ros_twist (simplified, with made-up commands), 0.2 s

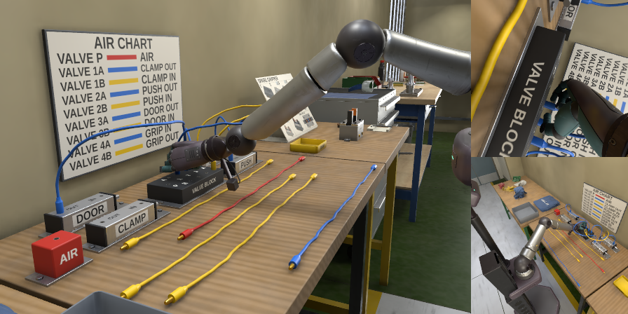R 834 170 56, 71 -56 -43, 62 78 0, 16, tips 17 25 107, 17 69 107, 6 44 73, -10 40 65, -22 39 58. Base. Camera 167 1091 366, 45 -86 -24, -89 -46 -2

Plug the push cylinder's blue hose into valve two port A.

twist: {linear: {x: 0.000, y: 0.000, z: 0.000}, angular: {x: 0.00, y: 0.00, z: 0.00}}
gripper: {position: 0.015}
thumb: {thumb_x: 0.000, thumb_y: 0.009, thumb_z: -0.002}
index: {index_x: 0.002, index_y: -0.006, index_z: 0.002}
middle: {middle_x: 0.000, middle_y: 0.000, middle_z: 0.000}
ring: {ring_x: 0.000, ring_y: 0.000, ring_z: 0.000}
little: {little_x: 0.002, little_y: -0.001, little_z: 0.013}
cmd_vel: {linear: {x: 0.000, y: 0.000}, angular: {z: 0.00}}
